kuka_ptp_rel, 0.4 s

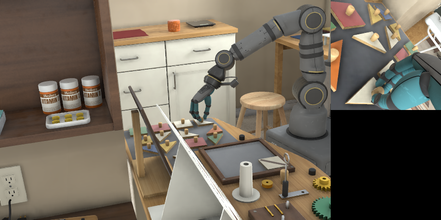R joints 27 -4 2 124 30 28 -45, 442 -119 27, 0 0 -100, 100 -5 0, 10, tips 13 28 105, 20 51 106, 5 50 105. Torso joints 355. Base. Camera 1101 1042 568, -38 -85 -35, -90 43 -7

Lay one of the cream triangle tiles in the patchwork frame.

PTP_REL {A1 -0.01, A2 0.06, A3 -0.04, A4 0.05, A5 0.13, A6 -0.09, A7 -0.17}
GRIP(0.0)
SET_thumb({thumb_x 1.0, thumb_y 8.4, thumb_z -2.5})
SET_index({index_x -0.5, index_y -4.0, index_z -1.6})
SET_middle({middle_x 0.1, middle_y -3.2, middle_z -1.7})
